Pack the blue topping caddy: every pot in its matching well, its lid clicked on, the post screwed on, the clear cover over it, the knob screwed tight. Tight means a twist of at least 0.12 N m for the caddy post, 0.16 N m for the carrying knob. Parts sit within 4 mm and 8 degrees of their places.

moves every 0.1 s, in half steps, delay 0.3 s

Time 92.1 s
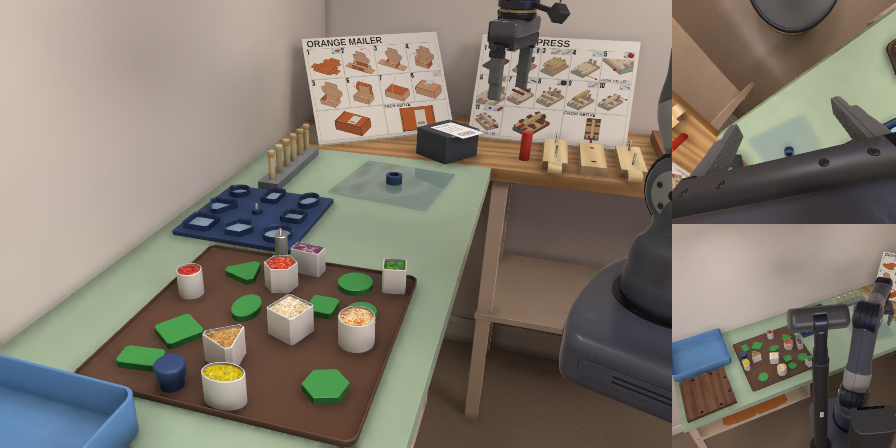C526 R578565526500600500439500421110e612484452

hold
B503498504
B512493513
B524486524
B536479535
B544474543
B550472550
B552471552
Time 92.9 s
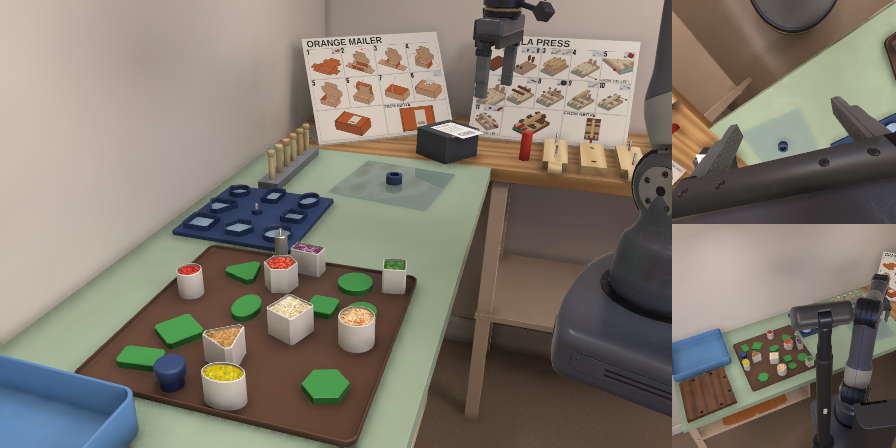C526 R572565529500600500442500418110e609484457

B551472552
R500500500 B546474547
B540477541
B530482531
B519489520
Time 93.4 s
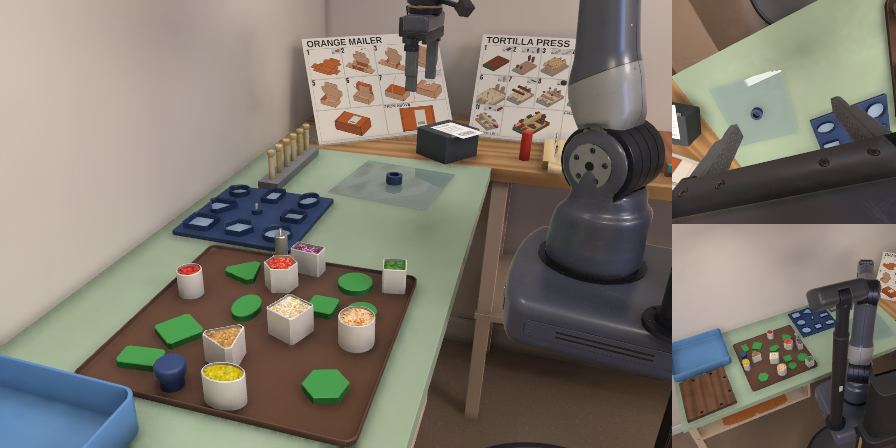C526 R541565544500600499458500409110e590484480

hold
hold
hold
hold
hold
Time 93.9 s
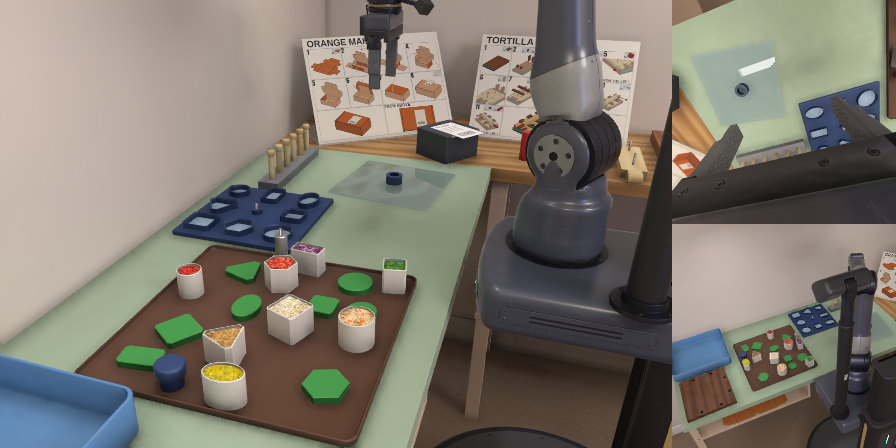C526 R522565549501600499468500405110e579484490

hold
R500500498500500500460
R490504488500500500460
R477510474500500500460
R460518457500500500461
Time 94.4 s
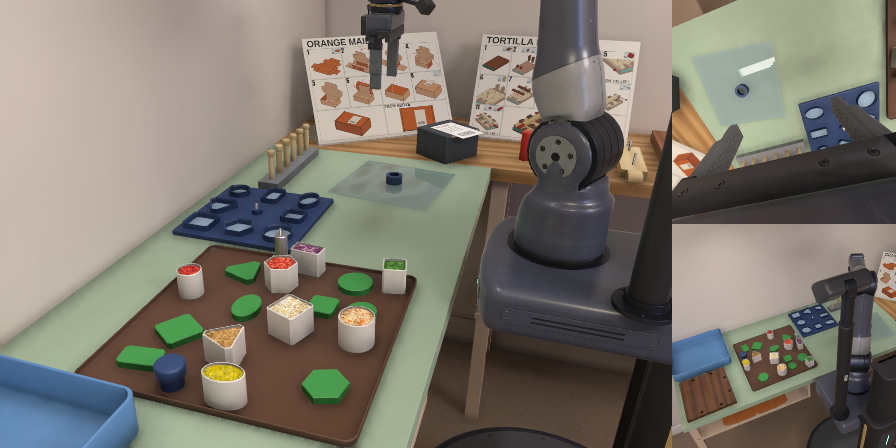C526 R523565549501600500468500405110e579484490

R446524441
R436528428
R431530423
R429532422
R429532422
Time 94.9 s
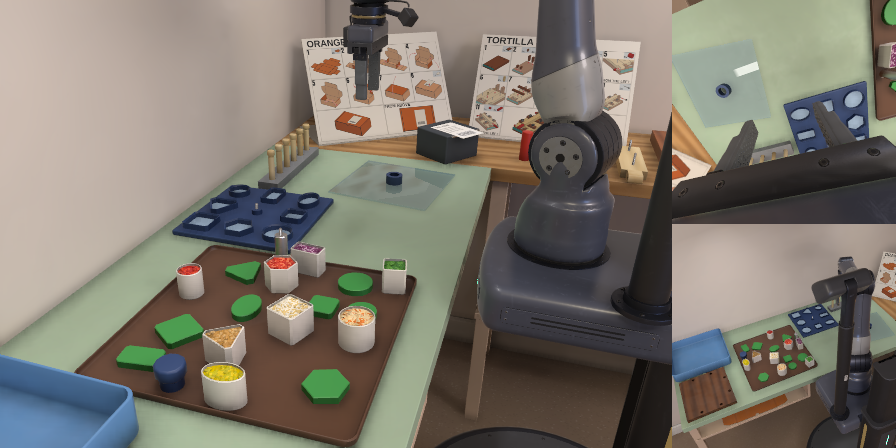C526 R513570538501600500467500405065e576485489

R429532422
R429530424
R429530424
R429532422
R427532422
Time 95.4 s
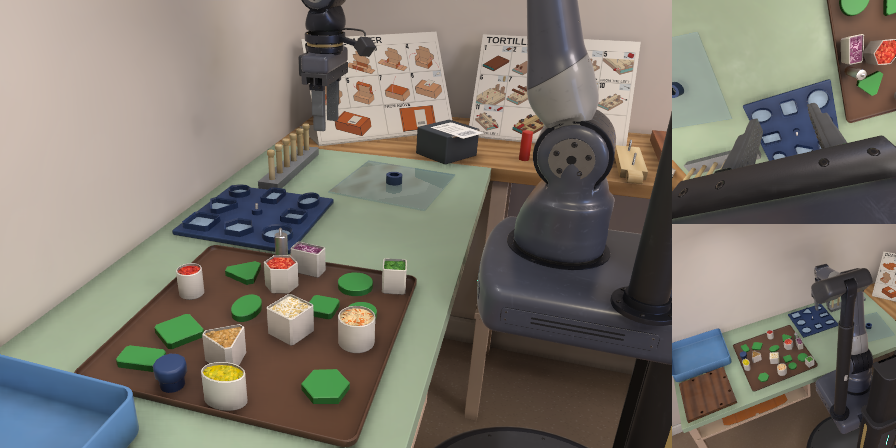C526 R493579516501600500467501405058e566487487

R427530422
R429530424
R431530423
R429532424
R429530424
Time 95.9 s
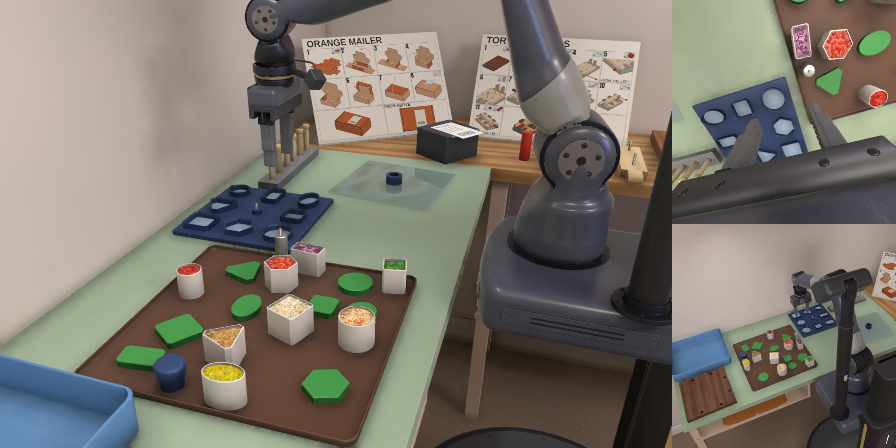C526 R473587494501600500467501405058e551493483

R431530423
R431532425498500502500
R432538427
R437546432
R455554451
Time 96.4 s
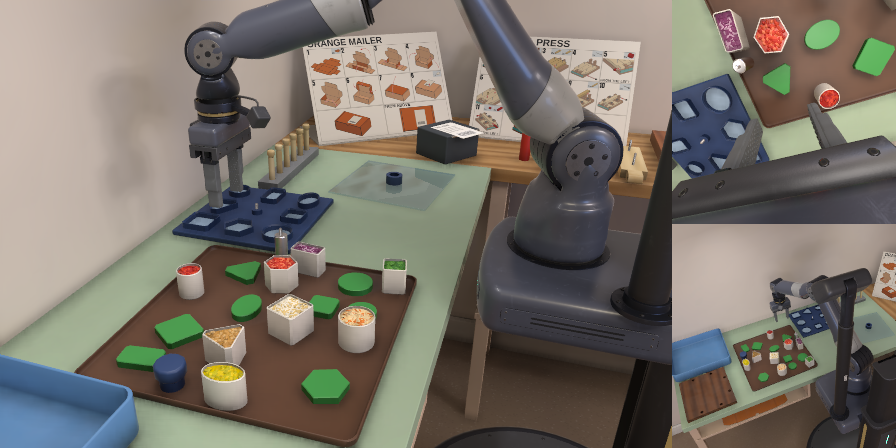C526 R454596473501600500467501405058e534504475

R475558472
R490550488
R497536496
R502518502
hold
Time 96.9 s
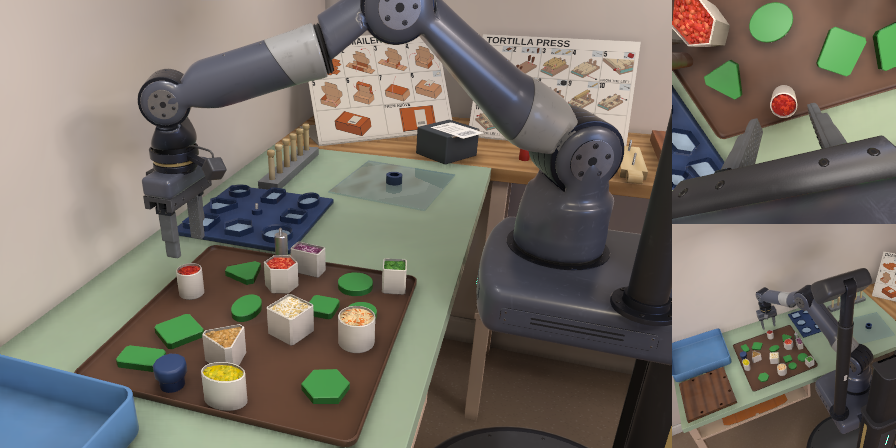C526 R441611459501600500467500405058e520519468

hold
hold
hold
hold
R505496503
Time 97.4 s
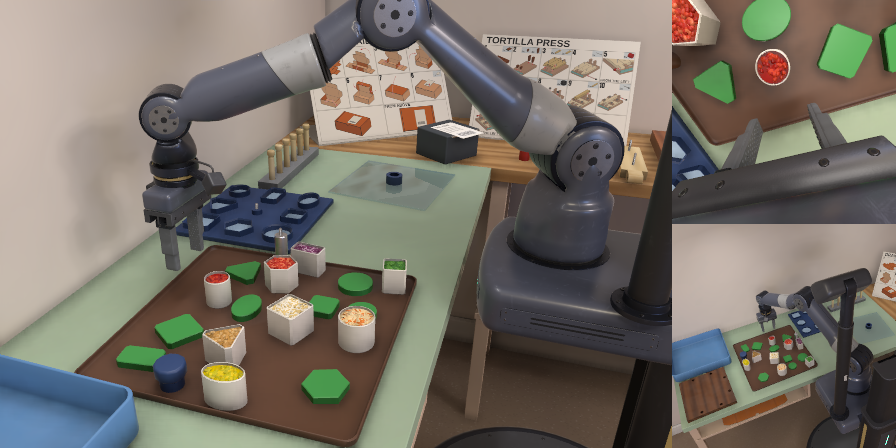C526 R441614459501600500467500405058e518522468

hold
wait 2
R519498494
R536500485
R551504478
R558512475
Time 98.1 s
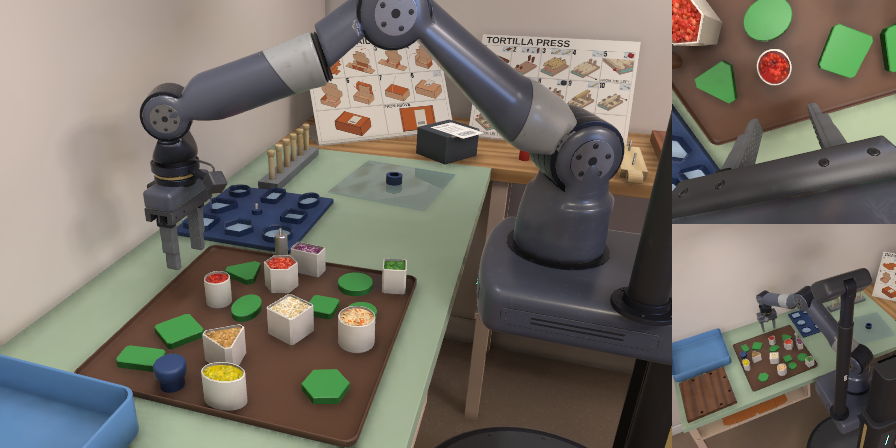C526 R442614459501600500467500405058e518521468

R545528482
R525542491
R508540499
R504530499
R502516502
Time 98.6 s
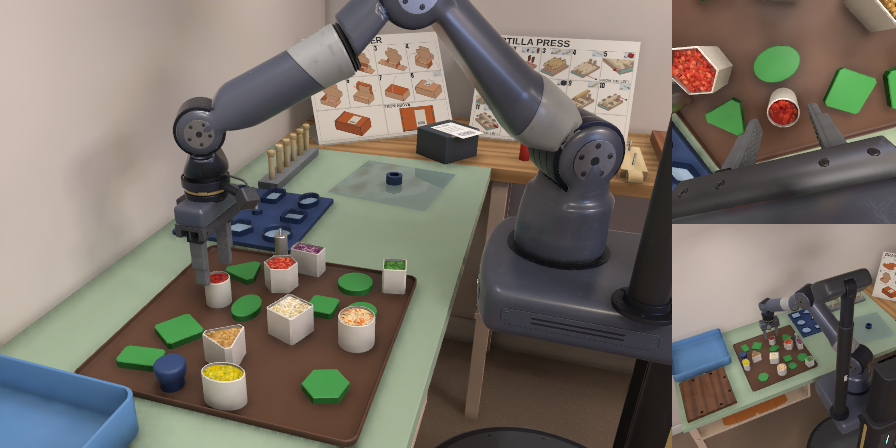C526 R454619453500600500467500405058e524514465

hold
hold
R502498502500500500468
hold
hold
hold
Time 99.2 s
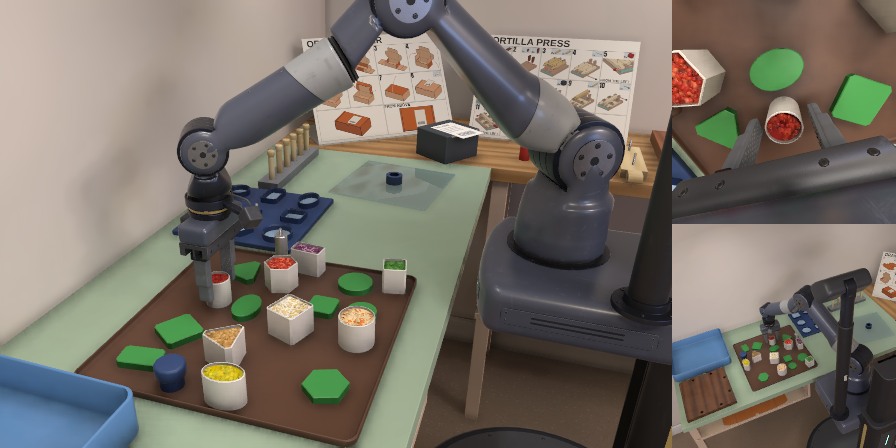C526 R454625453501600500467500405058e522517465

hold
hold
hold
hold
R502482500
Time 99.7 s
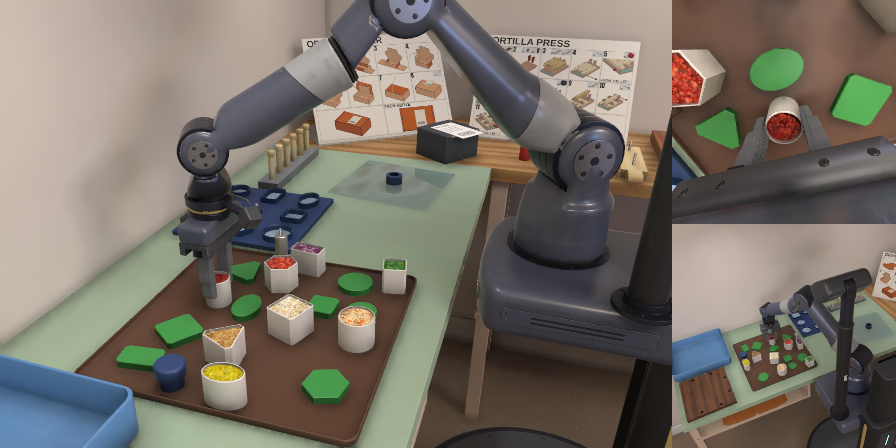C526 R454625453501600500467500405039e522517465

R503464504
R503448516
R502442532
R499450561
R495468586
R494482601
R495490605
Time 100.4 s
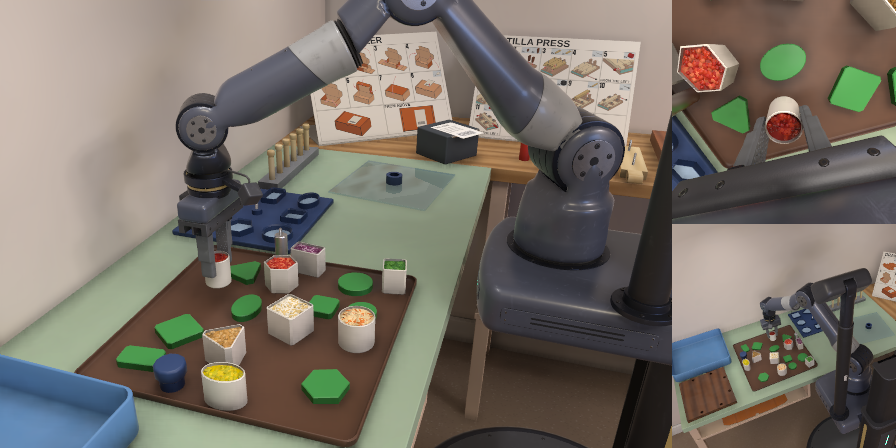C526 R454615457500600500467500405039e525512467

R497494604
R497494606
R497494606
R495494605
R495494605
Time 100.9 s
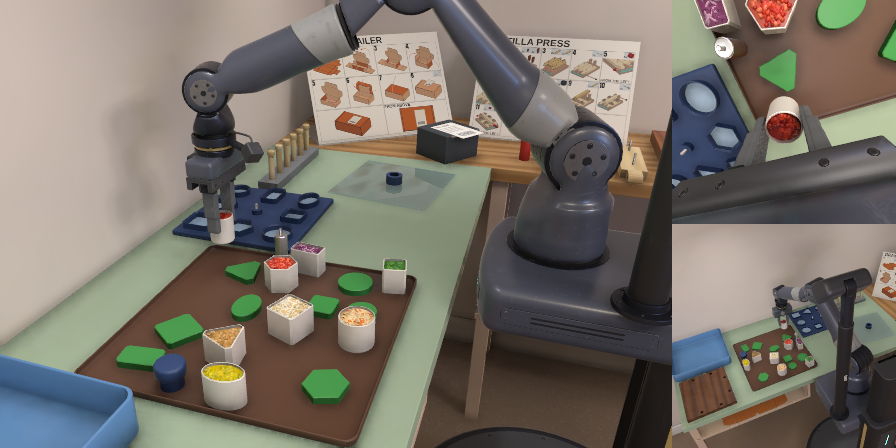C526 R452610483501600499467500405039e526511479

R497494604
R497492606
R497494604
R497494604
R497494604
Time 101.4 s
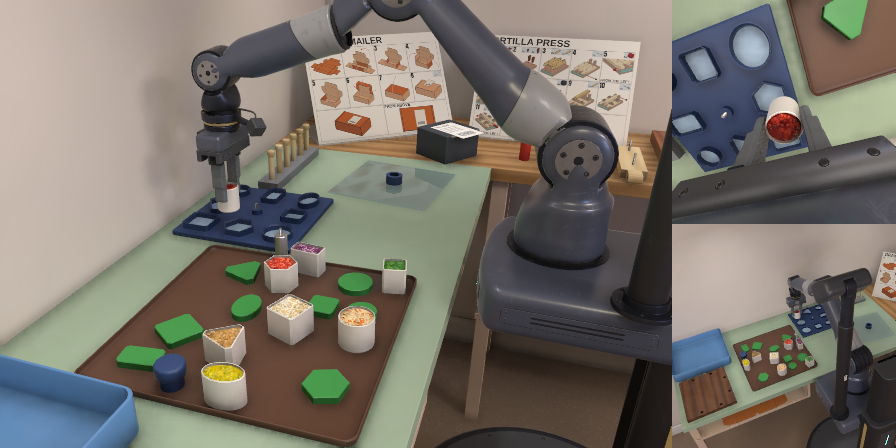C526 R450609512501600499468500405039e524516493

R495494605
R494496603
R497502596
R499510582
R499518551
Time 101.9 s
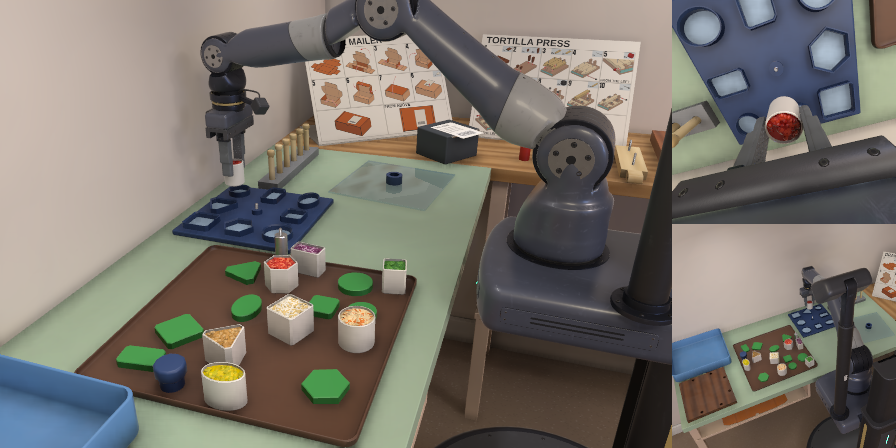C526 R448608541501600499467499405039e522526508

R498522525
R499512508
hold
hold
hold
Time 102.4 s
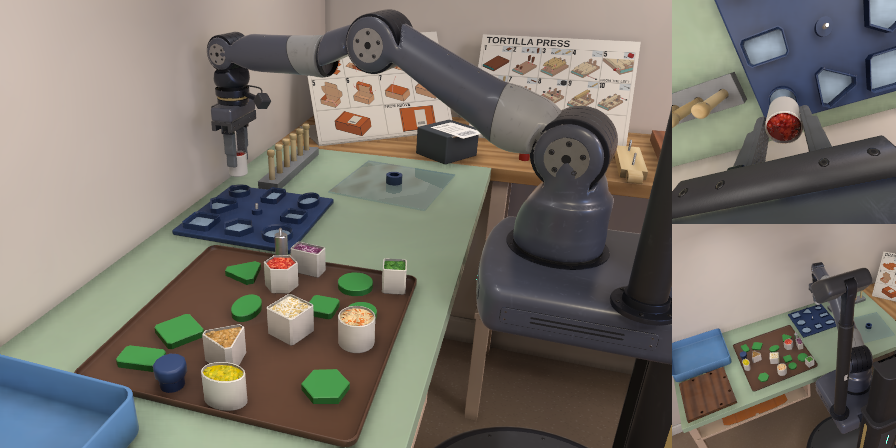C526 R446611558501600499467499405039e519541518

hold
hold
R502498498
hold
R502498498
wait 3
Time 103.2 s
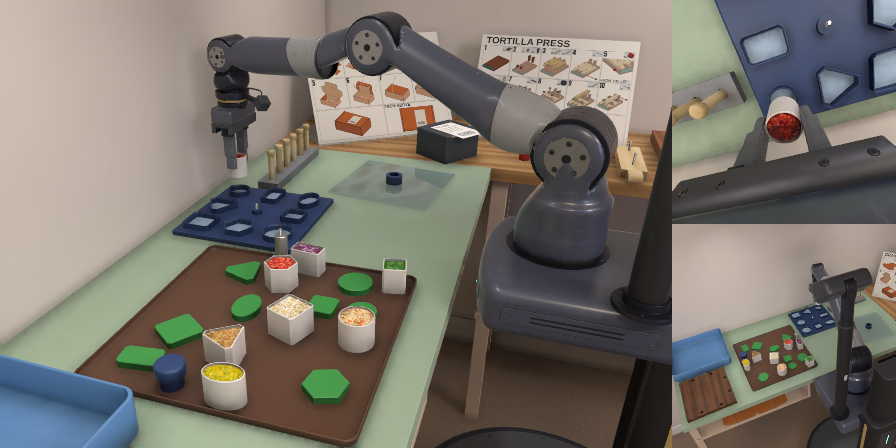C526 R446612559501600499467500405039e519541518

R502512502
R500524502
R500532502
R502532500
R502526500
R502518500
R502514500
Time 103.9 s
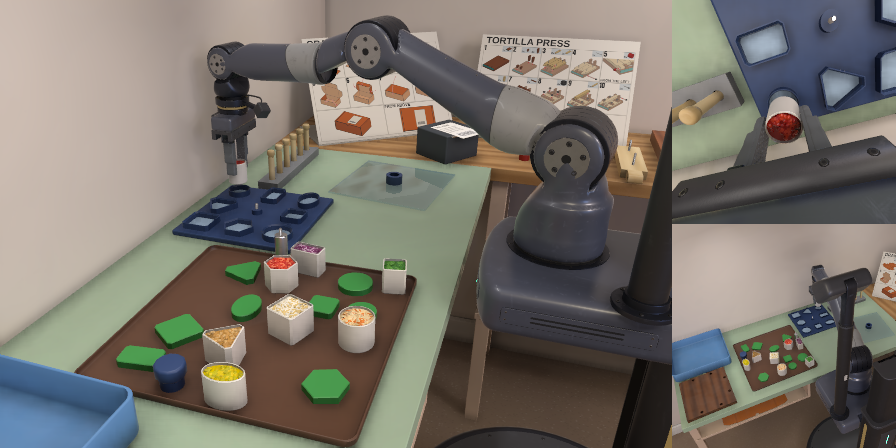C526 R446617559501600499467500405039e518543518

R502514500
R502508500
hold
hold
R502500500500500500510
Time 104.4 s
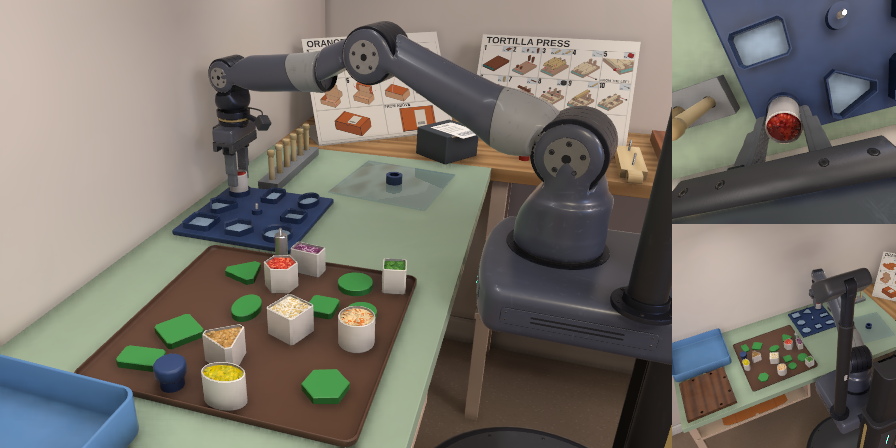C526 R446623559501600500467500405039e518545519

hold
hold
hold
R502490500
R502474500
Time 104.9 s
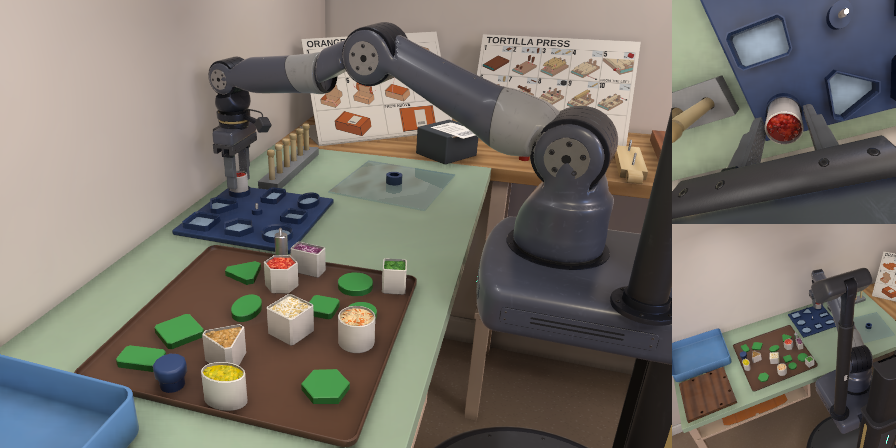C526 R446623559501600500467500405049e518545519

R503456495
R504438491500502500500
R507434474500504500500
R515446450500506500500
R523464427500508500519
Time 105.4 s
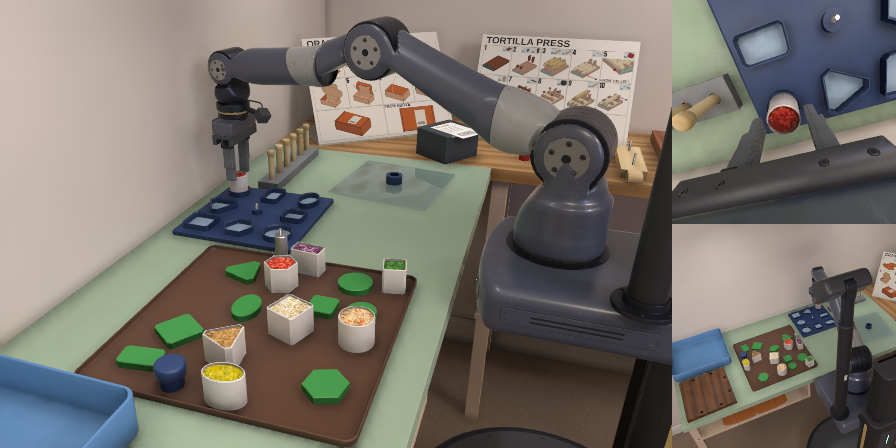C526 R446617559501600500467500406049e518543518

R528480409500508500500
R531492401500508500500
R531498401500508500500
R530498399498508500500
R529498401498508500500
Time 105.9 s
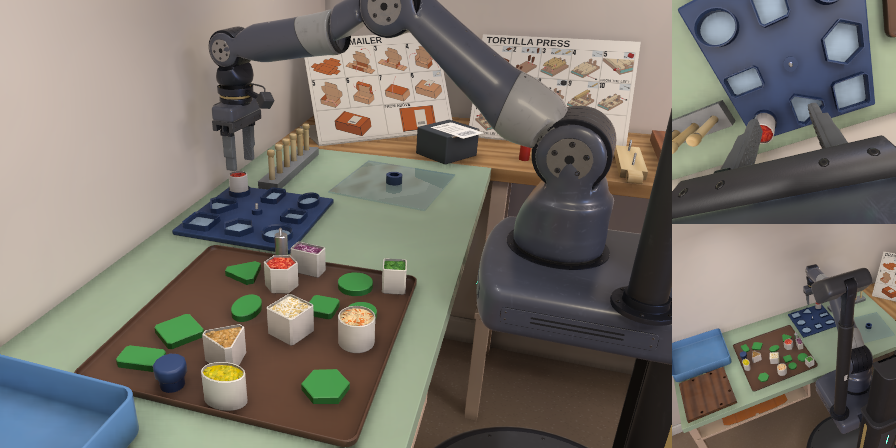C526 R451606541500600500461500408063e524524509

R531498401500508500500
R531498401500508498500
R531498401498508498500
R531498401498508500500
R530498399498508500500
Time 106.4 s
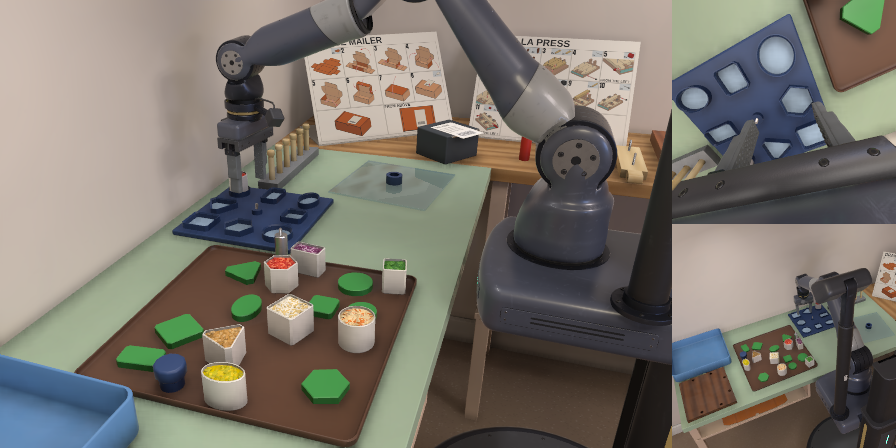C526 R460606513500600500454500411068e531509494

R530498399500508500500
R531500401500508500500
R531498403498508500500
R531498403498508500500
R531498401498508500500
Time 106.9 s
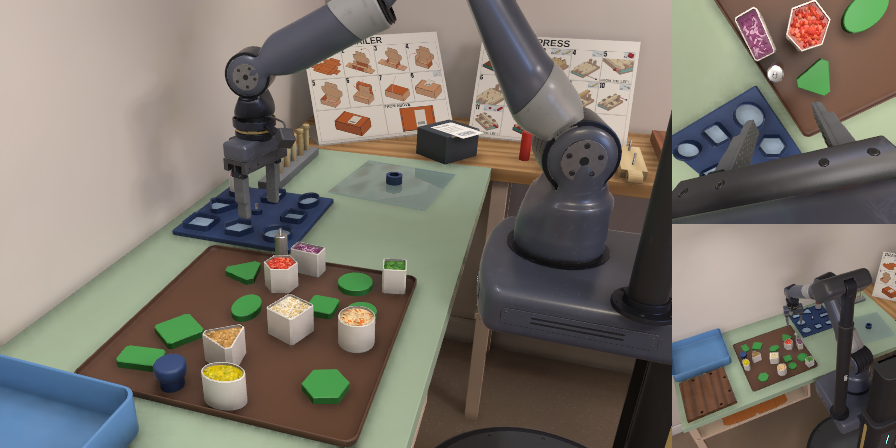C526 R468606486500600500447500415068e537501481

R529498401498508500500
R531500401500508498500
R531500401500508498500
R529500401498508500500
R526508410
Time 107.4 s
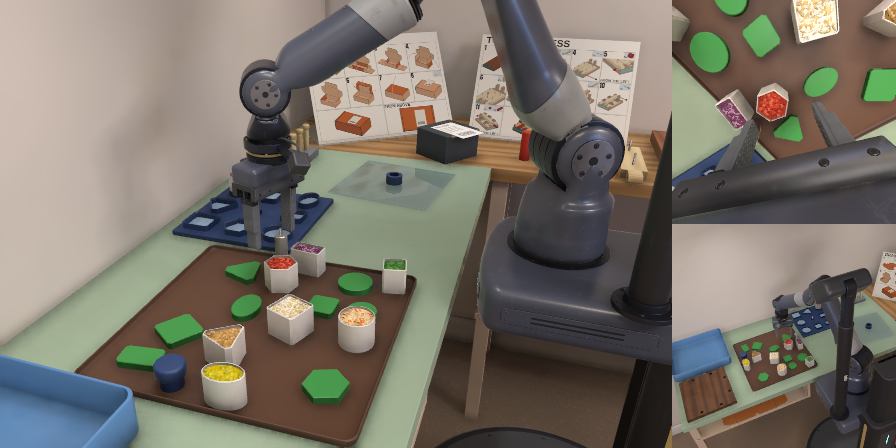C526 R476606458500600500441500420068e543497470

R525524424
R517532448
R509532474
R505522493
hold
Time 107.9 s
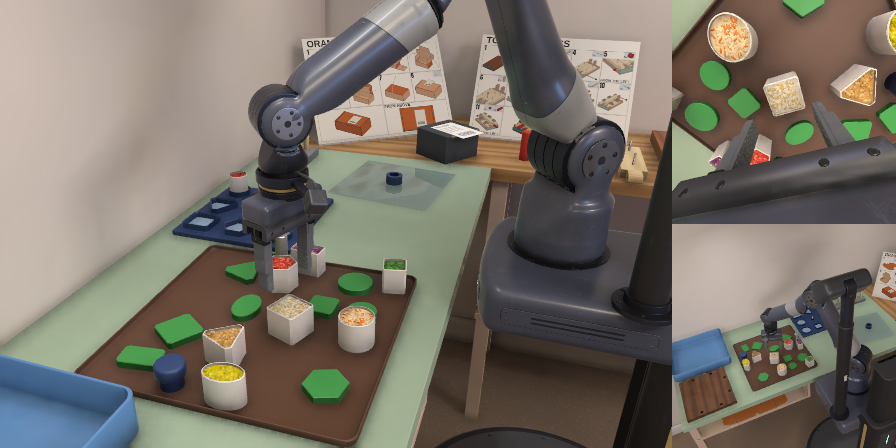C526 R483610434500600500437500422068e545497459

hold
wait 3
R501500504
hold
hold
hold
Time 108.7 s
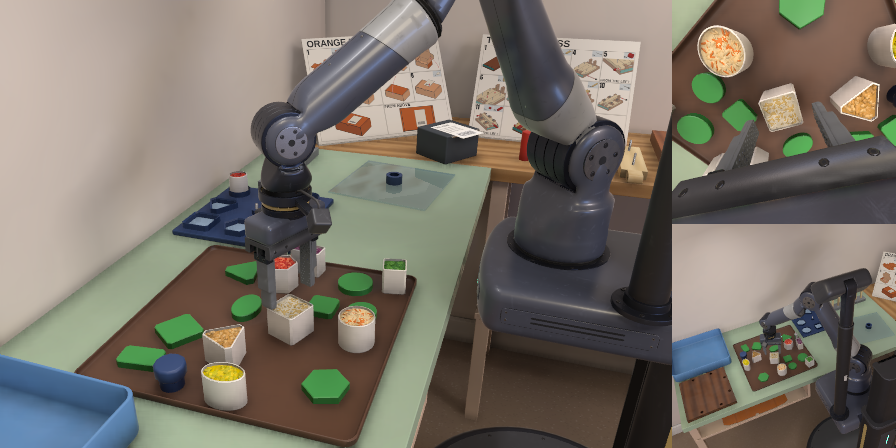C526 R484614432500600499437500422068e543499456

R503510504
R503524508
R501536506
R501540504
R502534502
R502522502
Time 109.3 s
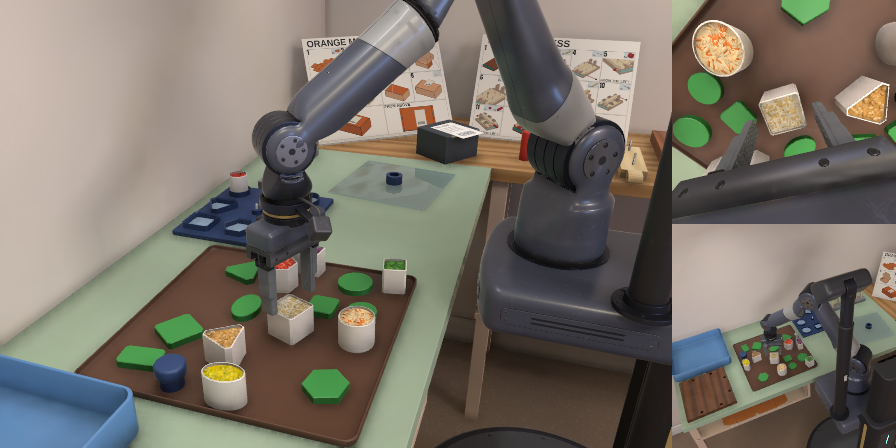C526 R484617433501600500437500422068e541500456

R502510502
R502502502
hold
R502498502500500500468
hold
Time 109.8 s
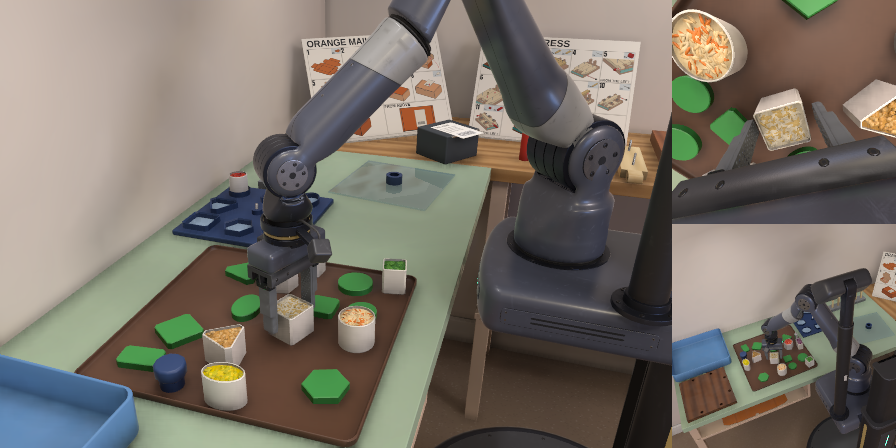C526 R484625433500600499437500422068e537504455

hold
hold
hold
hold
hold
hold
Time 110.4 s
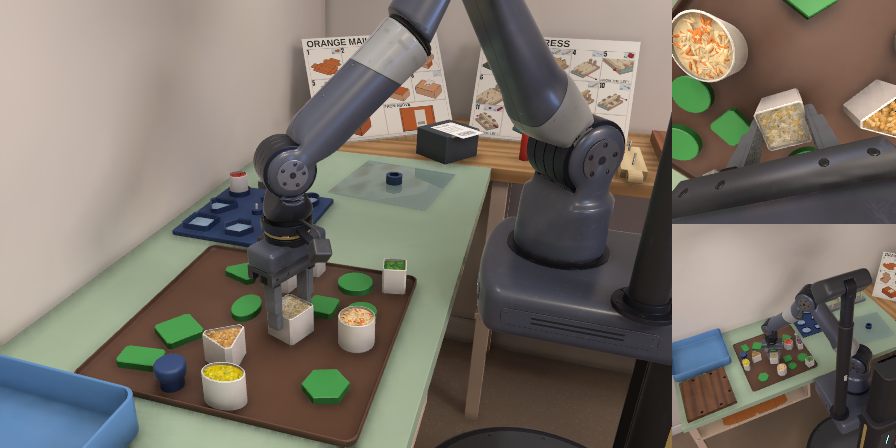C526 R484625433501600500437500422049e537504455

R500484502
R500466502
R498444509500498500500
R491432520500494500500
R481436540500490500500
R468452561500490500500
R457472577500490500500
R451490588500490500500
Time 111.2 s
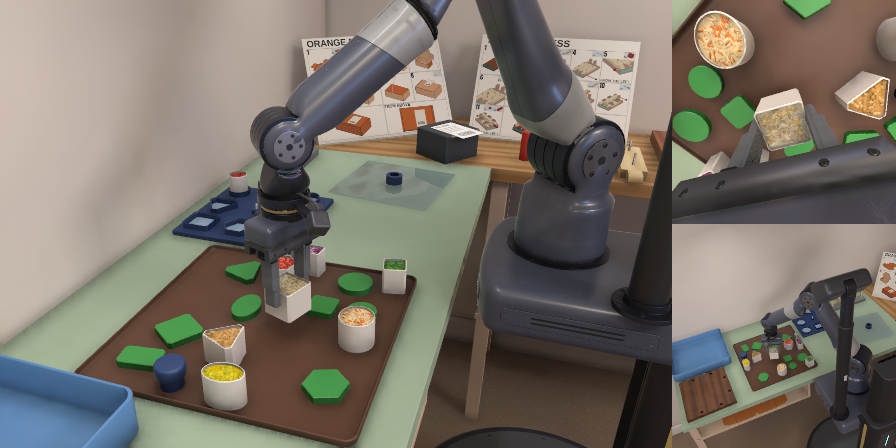C526 R483616435500600500438500421049e542499458

R449498591502490500500
R450498593502490502500
R451498590500488502500
R452498592500488500500
R451498590500490500500
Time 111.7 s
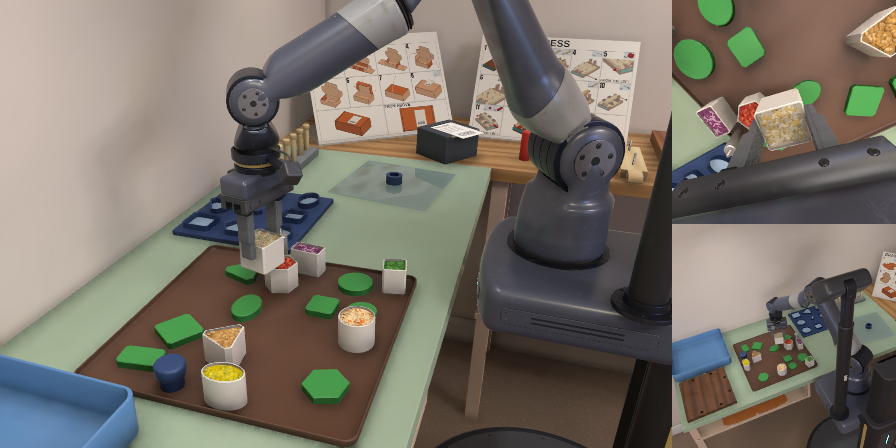C526 R471608456501600499447500415049e539500467

R451498590500490502500
R452498592502490502500
R451498590502490502500
R451498590500490500500
R451498590500488500500
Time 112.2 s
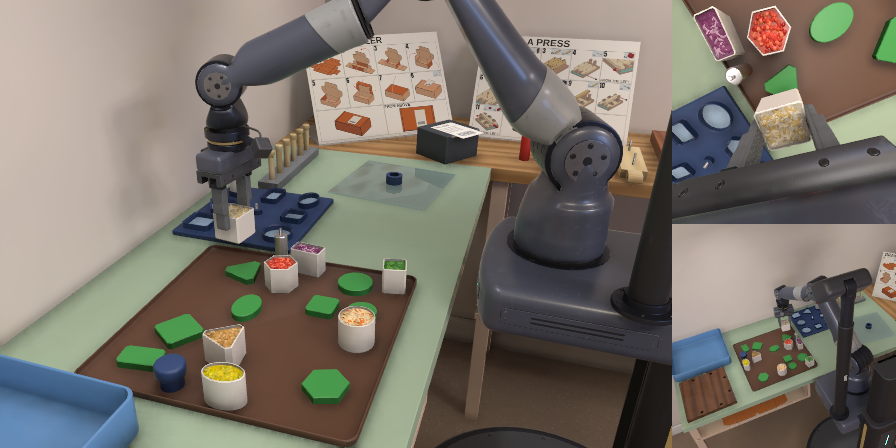C526 R456607480501600499456499410049e530507478

R451498590500488502500
R453498590500490502500
R458506581
R464514568
R477520541
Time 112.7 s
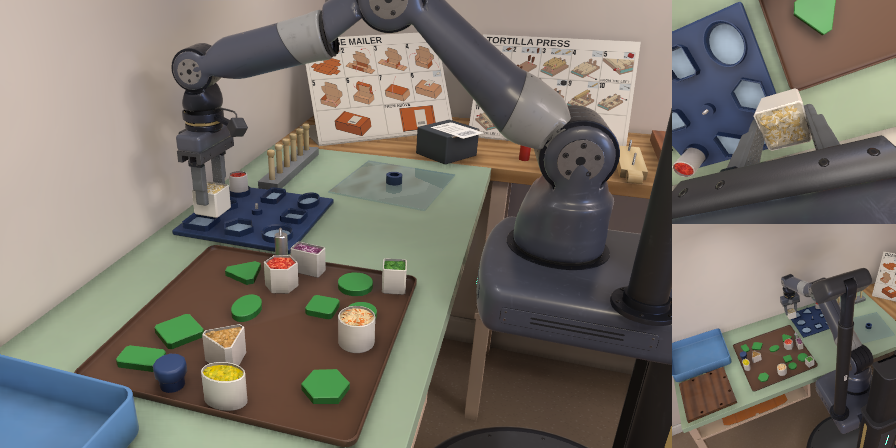C526 R442607505501600499466500406049e520520490

R490520522
R497512507
hold
hold
hold
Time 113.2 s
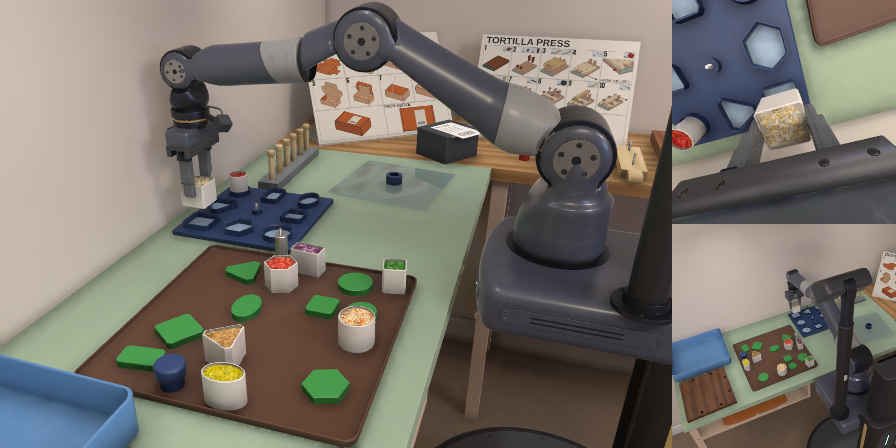C526 R433612520501600499468499405049e513535498

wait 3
R504498497
hold
R502496500
hold
R502504502
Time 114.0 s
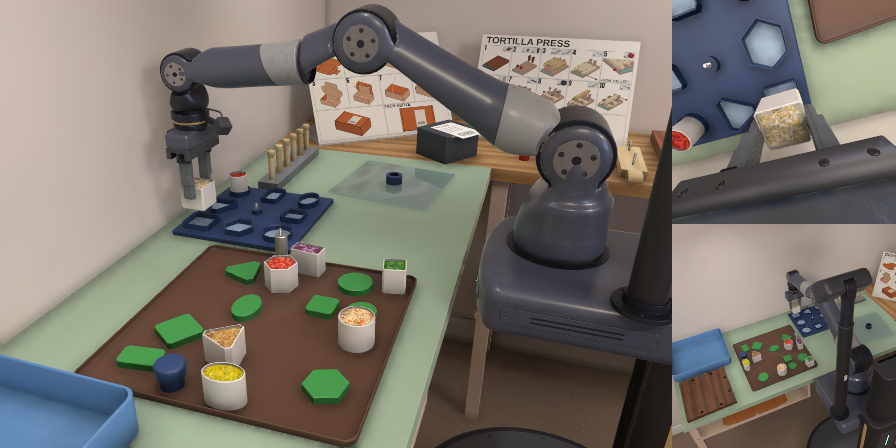C526 R433612520501600499468500405049e513536498

R502518502
R501528504
R500530502
R502528502
R502520500
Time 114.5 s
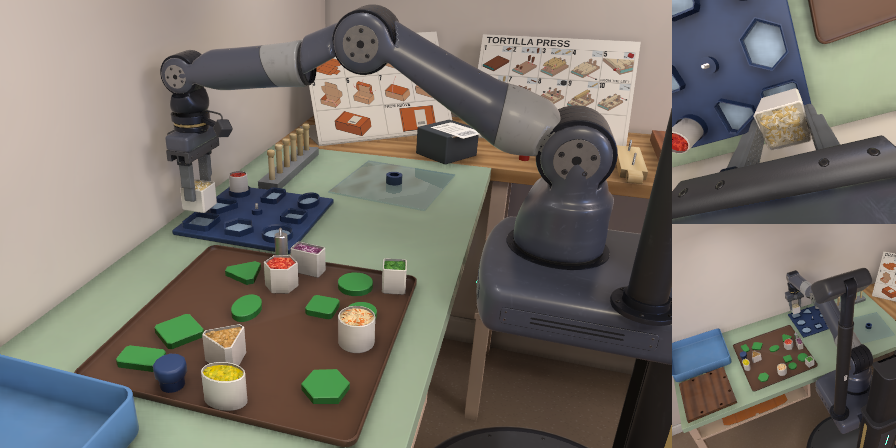C526 R433614520500600499468500405049e513536499

R504516499
R502514500
R502510502
hold
hold
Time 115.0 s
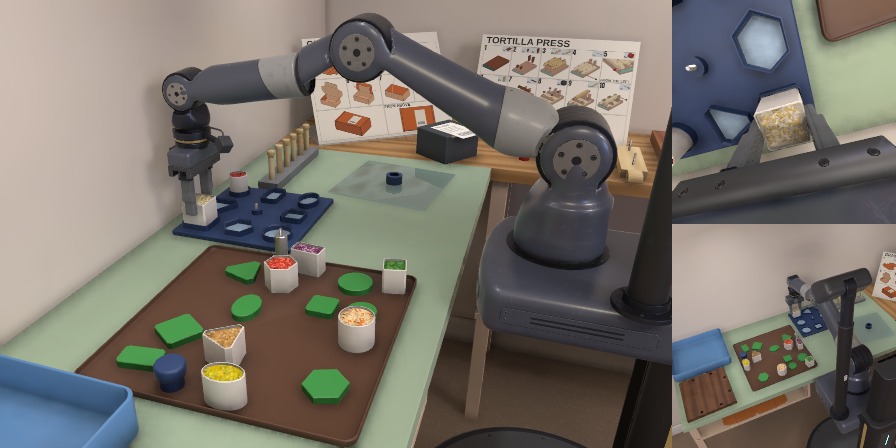C526 R433621520500600499468500405049e511539499

hold
R502500500500500500510
hold
hold
hold
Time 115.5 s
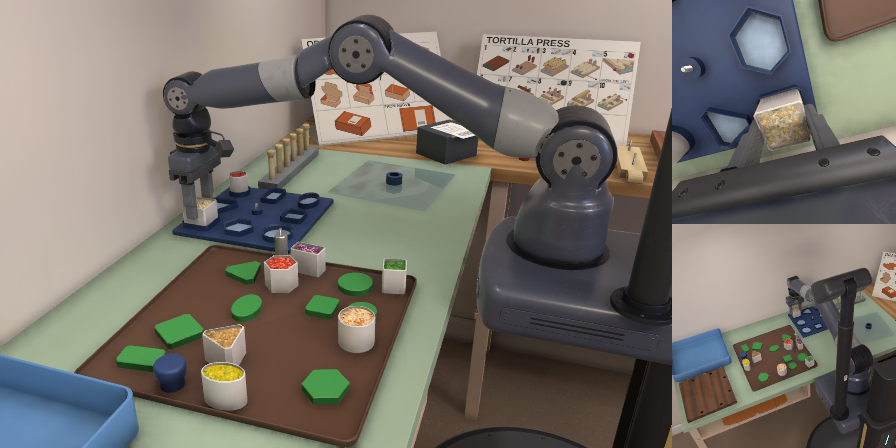C526 R433623520500600499468500405049e511540499

R502488500
R502472500
R503456495500498500500
R506448487500494500500
R512452465500490500500
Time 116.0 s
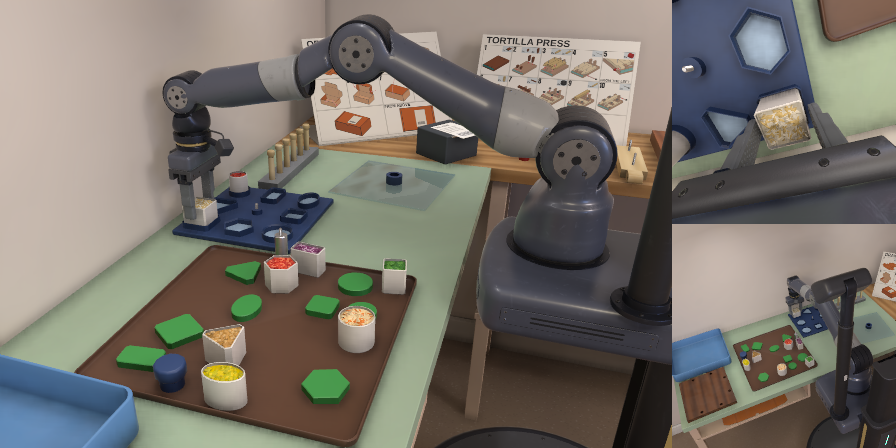C526 R433622520501600499468500405059e511540499

R520466433500486500500
R528478409500482500508
R532490399500480500500
R532496397500480500500
R531498393500480500500
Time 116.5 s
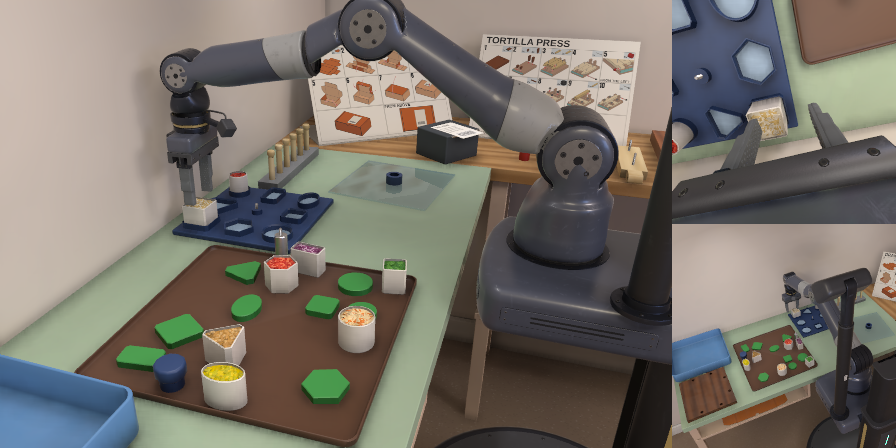C526 R435611512500600499475500403059e515530494

R531496393500480500500
R532496395500482500500
R532496395498482500500
R532496395498480500500
R532496397500480498500
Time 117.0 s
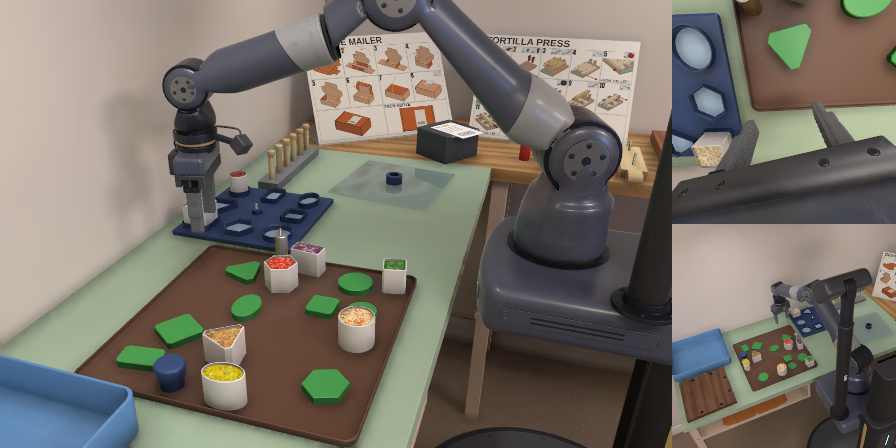C526 R445610480500600500496500400067e521517480

R534496394500480498500
R532498395498480500500
R532496395498480500500
R532496395500480500500
R534498394500480500500
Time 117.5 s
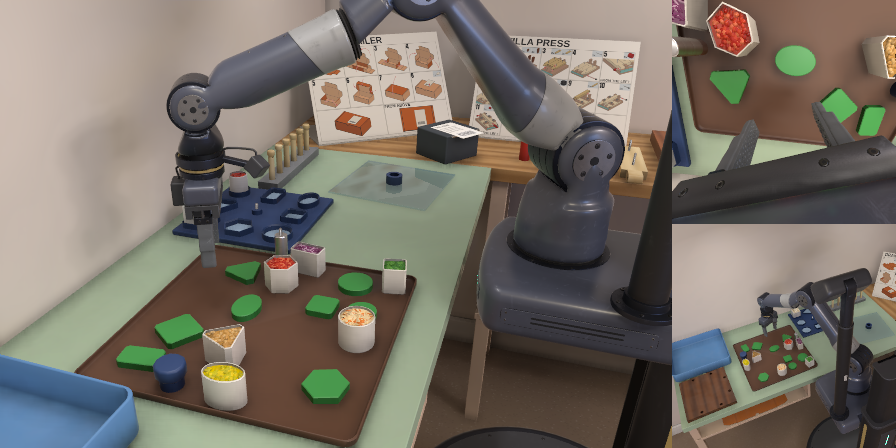C526 R453609451501600500515500401067e526512466

R533502401498484500500
R528508409
R522516429
R513522459
R505518483
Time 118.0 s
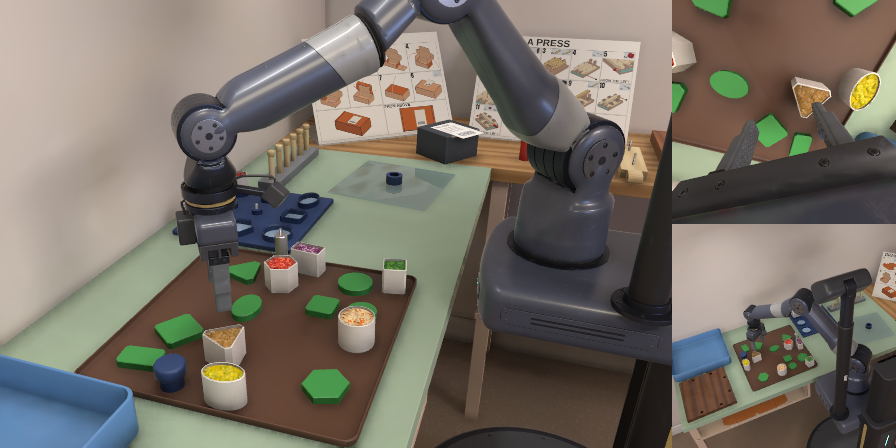C526 R462610423500600500531500405067e531511452

hold
hold
hold
R502498502
hold
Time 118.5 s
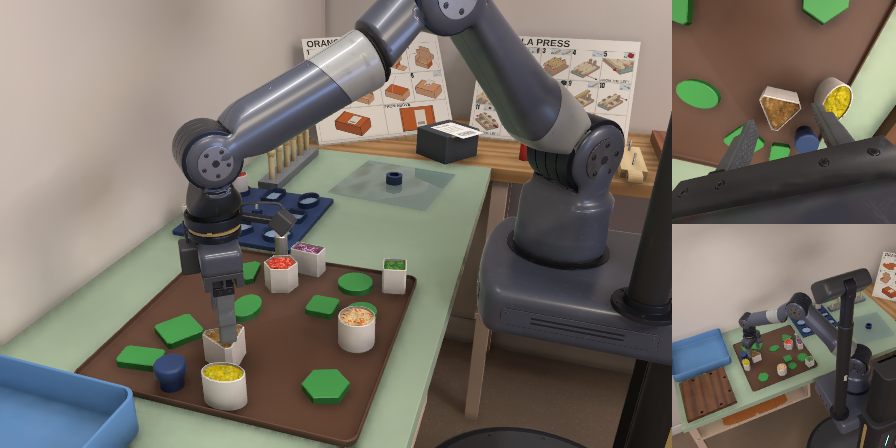C526 R464614414501600500531500405067e530513446

R503498504
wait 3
R500510502
R500524502
R500538500
R502542500
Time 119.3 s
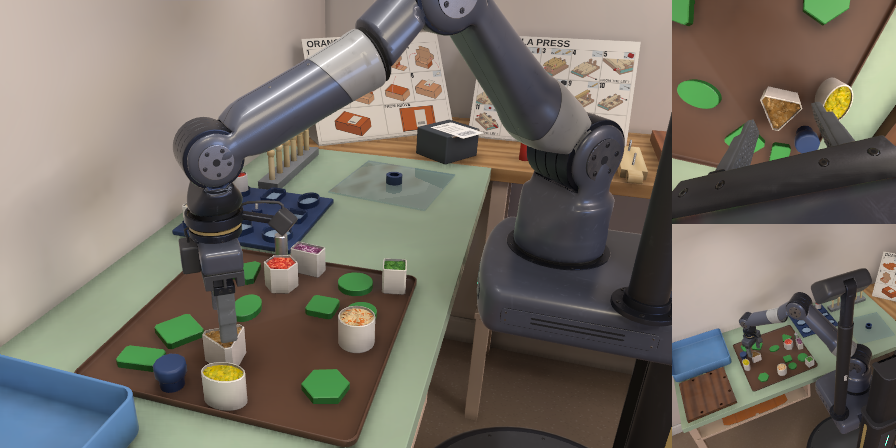C526 R464614415500600500531500405067e530513447

R502536502
R502522502
R502512502
hold
hold
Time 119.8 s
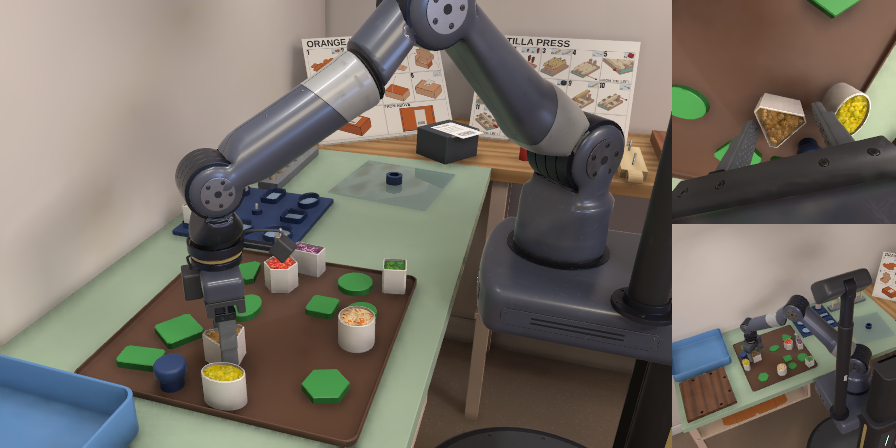C526 R464624415501600500531500405067e527517445

R502498502500500500468
hold
hold
hold
hold
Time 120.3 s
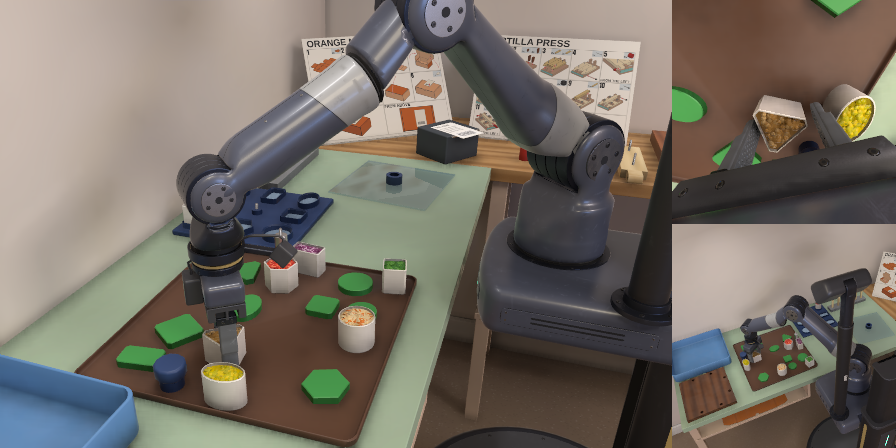C526 R464625415501600500531500405059e527518445

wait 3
R502482502
R502464502
R500442502
R501430504
R499432516500504500500
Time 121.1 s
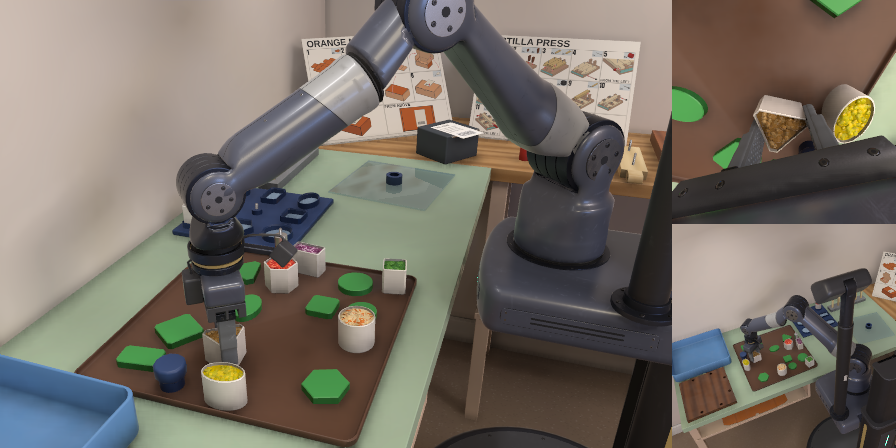C526 R464625415501600500531500405048e527518445

R496450535500508500500
R489468563500512500500
R486480588500514500500
R484490601500516500500
R483496605502516500500
